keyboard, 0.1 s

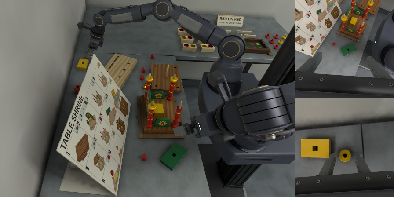R -248 760 1045, -34 94 -3, -7 1 100, 46. L 176 462 360, -20 85 48, 93 0 37, 110. Base. Camera 1587, 7 72 69, 100 -10 0

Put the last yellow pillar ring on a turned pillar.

R> a1 f2
